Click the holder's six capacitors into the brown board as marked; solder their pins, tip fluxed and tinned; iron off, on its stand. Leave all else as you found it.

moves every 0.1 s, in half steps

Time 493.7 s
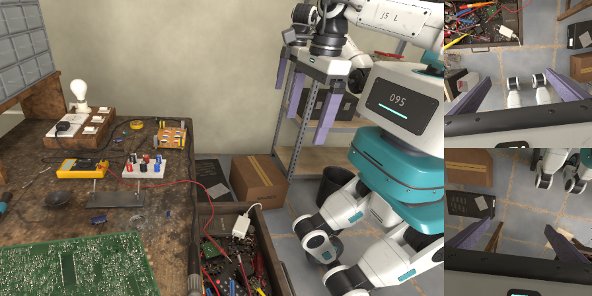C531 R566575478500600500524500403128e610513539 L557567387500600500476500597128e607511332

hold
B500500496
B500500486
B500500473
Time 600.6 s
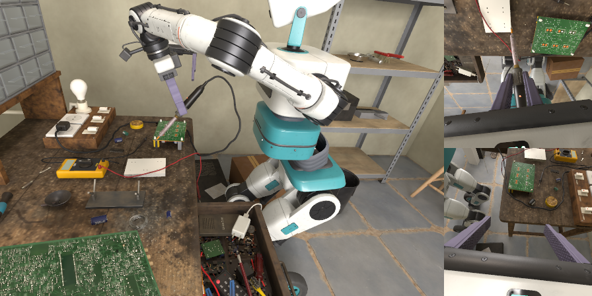C531 R455584527505579439400500491125e518558589 L477581431534594511468501595024e509522370

L497500599
L497500599
L497500599
L497506599e480502579
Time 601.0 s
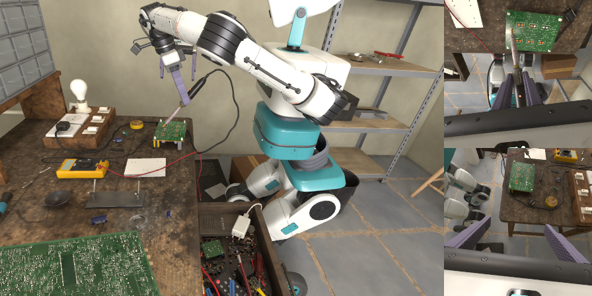C531 R455584527505579439400500491125e518558589 L477581453534593511468501595024e503521387

L496514591e486506575
L496526561
L498532531
L499522510
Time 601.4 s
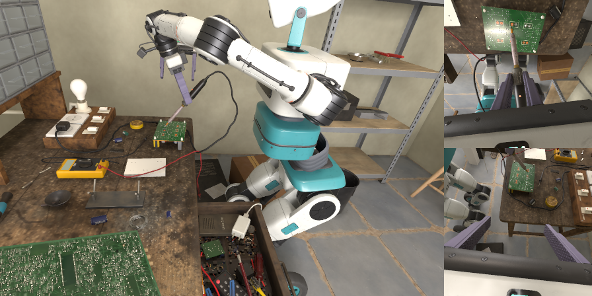C531 R455584527505579439400500491125e518558589 L476586465534594511468501595024e500524399

hold
L500500500
hold
hold
hold
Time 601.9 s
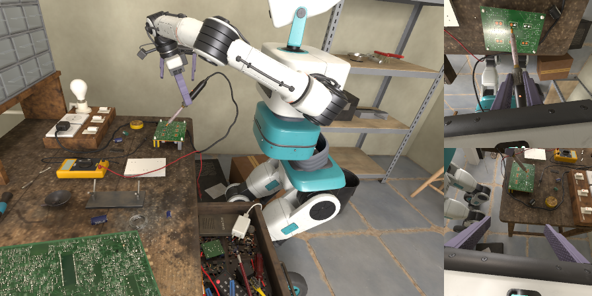C531 R455584527505579439400500491125e518558589 L476587465533594511468500595024e500524399

L500508500
L500518500
L500518500
L500510500
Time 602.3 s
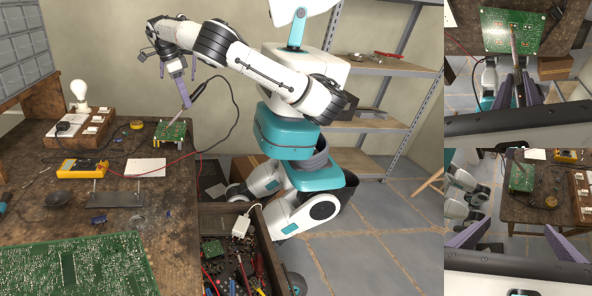C531 R455584527505579439400500491125e518558589 L476590465534594511468500595024e499525398

L500504500
hold
hold
hold
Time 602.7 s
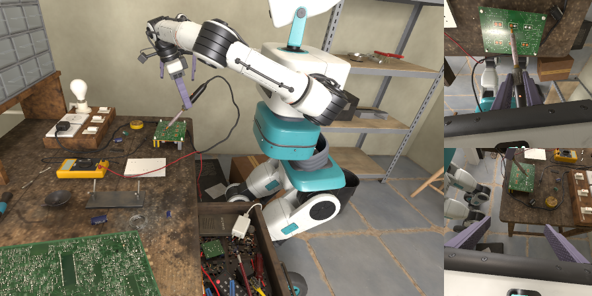C531 R455584527505579439400500491125e518558589 L476590465533594511468500595024e499525398

hold
hold
hold
hold
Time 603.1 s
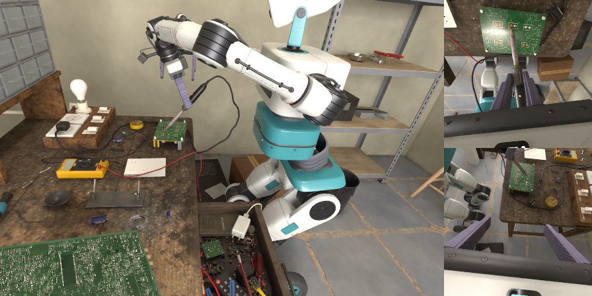C531 R455584527505579439400500491125e518558589 L476590465533594511468500595024e499525398

hold
hold
hold
hold
L500490500
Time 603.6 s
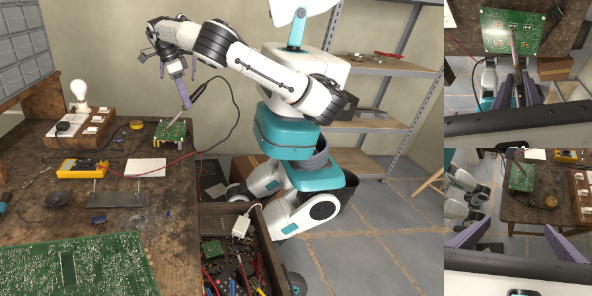C531 R455584527505579439400500491125e518558589 L476590465533594511468500595024e499525398

L500482498
L500480488
L503486475
L504496469e508490471
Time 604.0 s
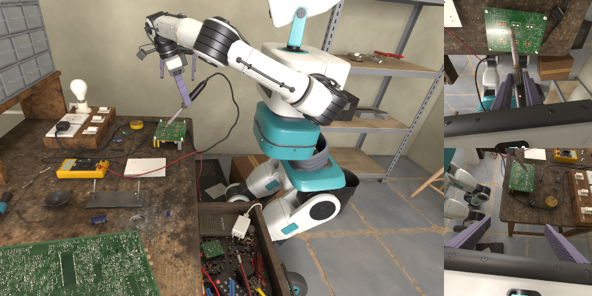C531 R455584527505579439400500491125e518558589 L476587462533594511468500595024e500524396

L504506471
L502512484
L499516494
L500514500
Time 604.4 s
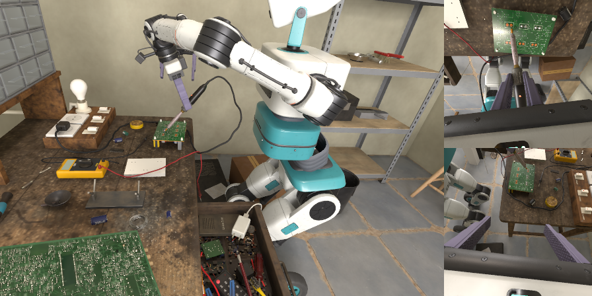C531 R455584527505579439400500491125e518558589 L477589458533594511468500595024e501524392

L500508500
L500504500
hold
hold
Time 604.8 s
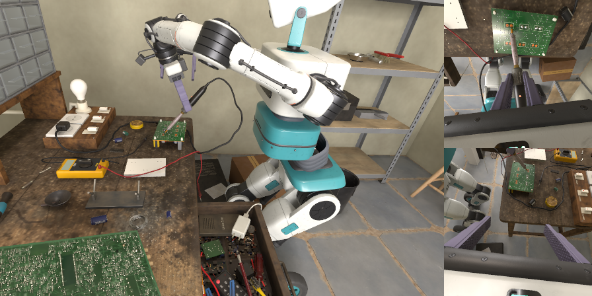C531 R455584527505579439400500491125e518558589 L477590458533594511468500595024e501525392

hold
hold
hold
hold
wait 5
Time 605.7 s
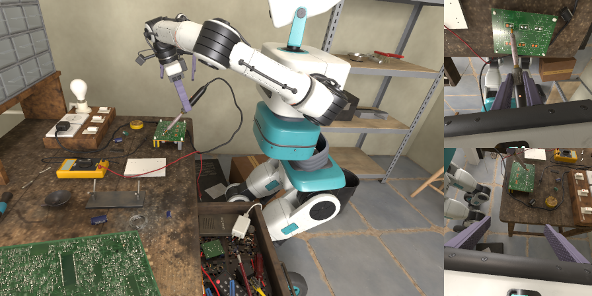C531 R455584527505579439400500491125e518558589 L477590458533594511468500595024e501525392

L500490500
L500482498
L503484492
L504496483
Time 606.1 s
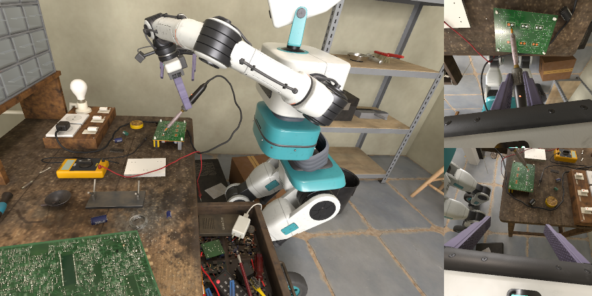C531 R455584527505579439400500491125e518558589 L477588457533594511468500595024e501524391

L500506488
L499512496
L500512500
L500510500
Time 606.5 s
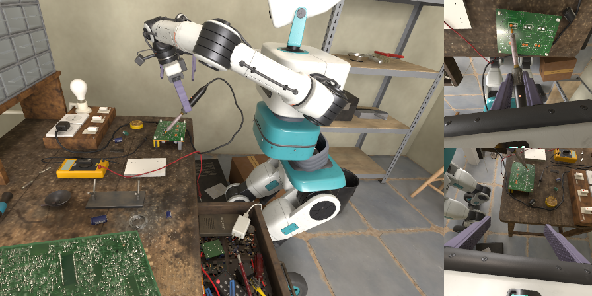C531 R455584527505579439400500491125e518558589 L477590456533594511468500595024e501525389

hold
hold
hold
hold
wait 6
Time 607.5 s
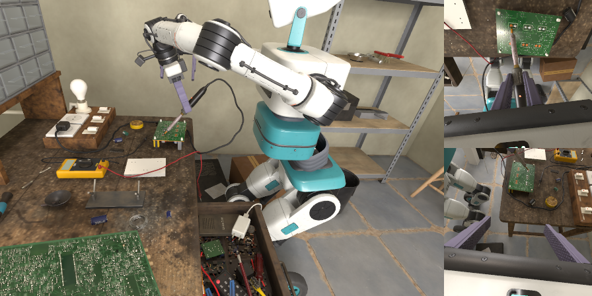C531 R455584527505579439400500491125e518558589 L477590456533594511468500595024e501525389

hold
hold
L499482496
L500462486e511480492
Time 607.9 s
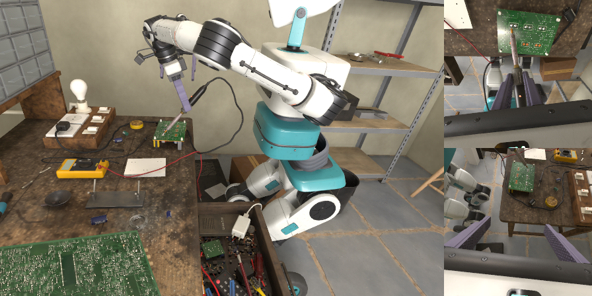C531 R455584527505579439400500491125e518558589 L477588455534594511468500595024e501524389

L502454455e518474469
L502458425e525480444
L504476407e527492430
L505492398e528502426
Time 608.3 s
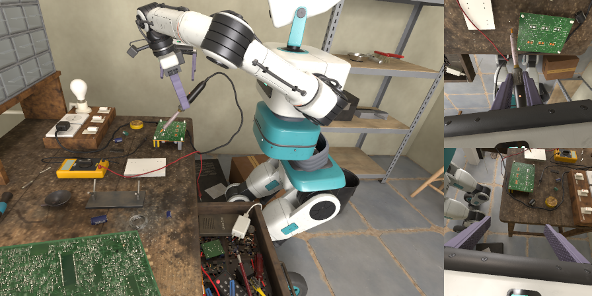C531 R455584527505579439400500491125e518558589 L477581438533594512468500595024e506520378

L504498397e531506427
L502498397e533506433
L502500397e534508439
L502500395e537510443
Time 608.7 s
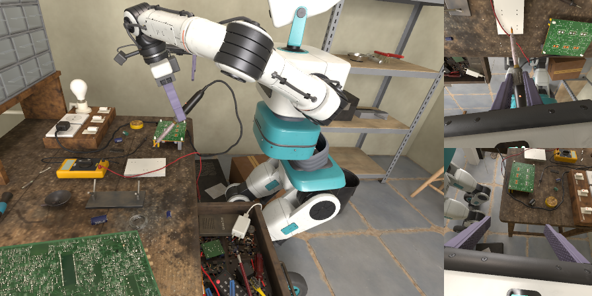C531 R455584527505579439400500491125e518558589 L478581415533594512468500595024e513522362

L502500397e537512447
L504500397e536512451
L504500397e536514455
L502500397e533510463
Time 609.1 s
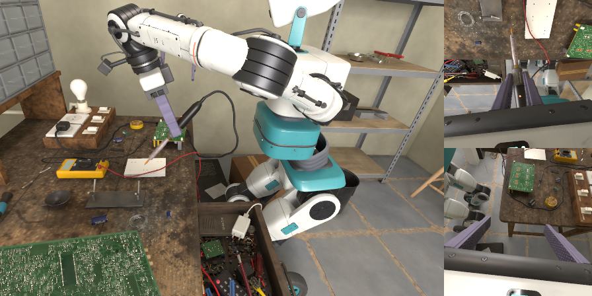C531 R455584527505579439400500491125e518558589 L478581392533594512468499595024e521525351

L502498397
L502498397
L502504397
L503514403e522506481
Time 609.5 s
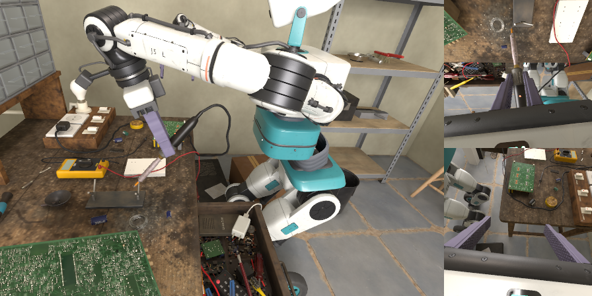C531 R455584527505579439400500491125e518558589 L478582369533593512468499595024e528528344

L502540427e518504485
L500562456e509514489
L499566478
L501554492500500500500
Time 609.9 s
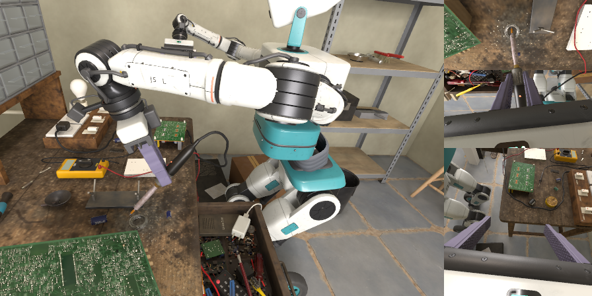C531 R455584527505579439400500491125e518558589 L478594360534593511468500595024e530531341

L500534498
L500518500
hold
hold
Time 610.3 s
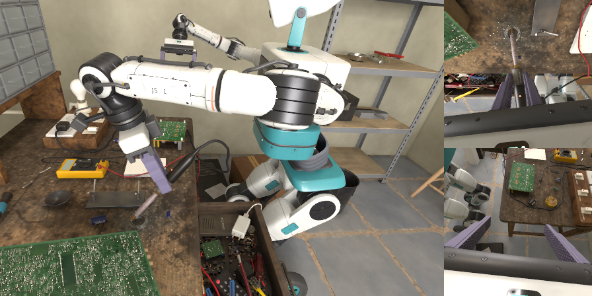C531 R455584527505579439400500491125e518558589 L479598359533594511468500595024e530533340

hold
hold
hold
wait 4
L500480502
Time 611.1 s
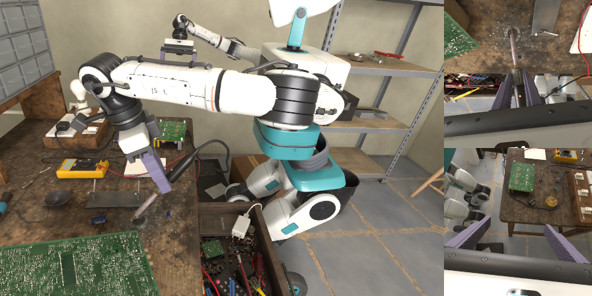C531 R455584527505579439400500491125e518558589 L479597359533594511468500595024e530533340

L501458506
L500432516
L502420532e496464517
L504440562e492466519
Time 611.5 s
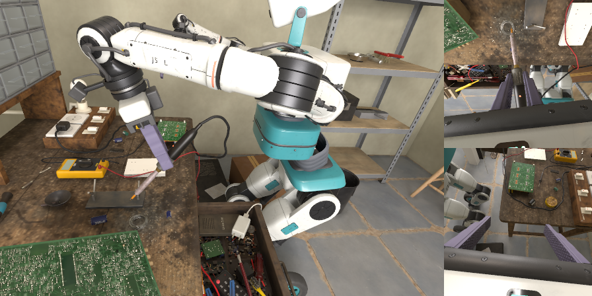C531 R455584527505579439400500491125e518558589 L479583365533594511467500595024e530528342

L508470588e489476520
L507490600e483484521
L506498604e479486523
L508500604e475486528
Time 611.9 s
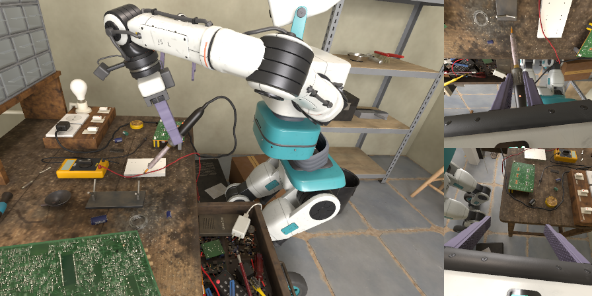C531 R455584527505579439400500491125e518558589 L481581387534594511468501595024e527523347

L508500604e474486532
L506500604e471486536
L506500604e469486540
L506500604e468486545
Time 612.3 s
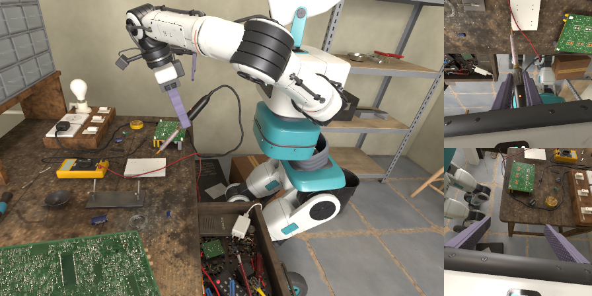C531 R455584527505579439400500491125e518558589 L482581408534594511468501595024e520520355

L508500604e466488549
L508500604e467486555
L508500602e468488559
L506498602e470490563
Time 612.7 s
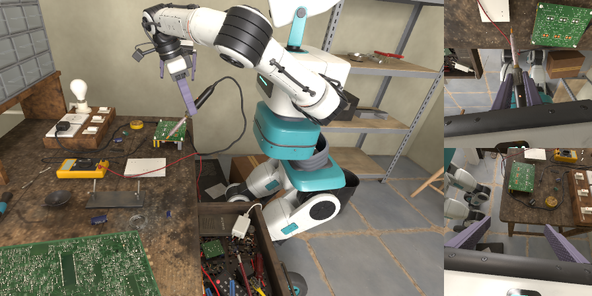C531 R455584527505579439400500491125e518558589 L485581433534594511468501595024e513517368

L506498604e471492568
L506500604e473494572
L508502602e476496574
L507506600e478500576
